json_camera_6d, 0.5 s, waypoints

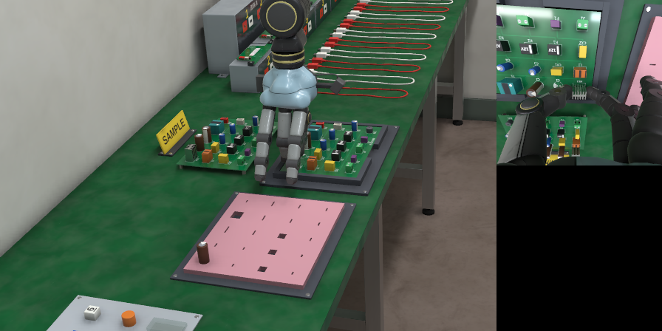R 89 -28 1590, 8 90 43, -35 43 -83, 20, tips 0 -23 176, 30 111 167, 0 20 178, -30 110 168. Camera 736, -9 -89 -45
{"arm": {"position": [0.089, -0.028, 1.590], "rotation": [0.934, 0.083, -0.347, -0.347, 0.434, -0.831], "gripper": 0.020, "thumb": [0.000, -0.023, 0.176], "index": [0.030, 0.111, 0.167], "middle": [0.000, 0.020, 0.178], "ring": [-0.030, 0.110, 0.168]}}

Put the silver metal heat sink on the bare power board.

{"arm": {"position": [0.089, -0.023, 1.592], "rotation": [0.932, 0.087, -0.353, -0.354, 0.433, -0.829], "gripper": 0.006, "thumb": [0.000, -0.020, 0.175], "index": [0.030, 0.111, 0.167], "middle": [0.000, 0.016, 0.177], "ring": [-0.030, 0.110, 0.168]}}
